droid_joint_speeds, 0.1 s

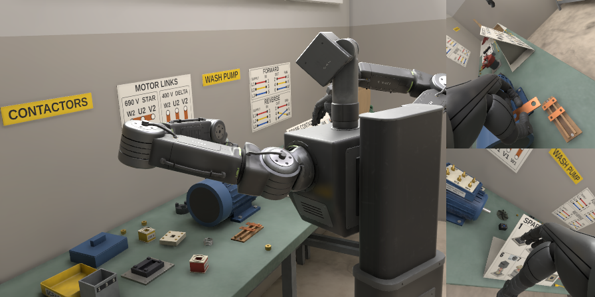R joints 170 74 -133 134 -84 81 -124, 381 -265 302, 0 0 -100, 100 0 0, 81, tips 13 -10 103, 18 89 104, 3 90 105, -11 90 102, -24 88 86. L joints 123 59 -114 131 104 -46 1, 391 106 183, 0 0 -100, -38 92 0, 5, tips 15 -25 91, 15 -49 92, 5 -37 55, -8 -34 49, -18 -34 44. Torso joints 641. Base. Camera -687 822 599, 82 -52 -23, -55 -84 -7

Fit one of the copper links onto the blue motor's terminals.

[0.01, -0.01, 0.01, -0.01, 0.02, 0.01, 0.00, 0.00, 0.000, 0.000, 0.000, 0.000, 0.000, 0.000, 0.000, 0.000, 0.000, 0.000, 0.000, 0.000, 0.000, 0.000, 0.000, -0.17, -0.57, 0.11, -0.91, 0.36, -0.06, -0.45, 1.00, 0.000, 0.000, 0.000, 0.000, 0.000, 0.000, 0.000, 0.000, 0.000, 0.000, 0.000, 0.000, 0.000, 0.000, 0.000, -0.005, 0.000, 0.000, 0.00]
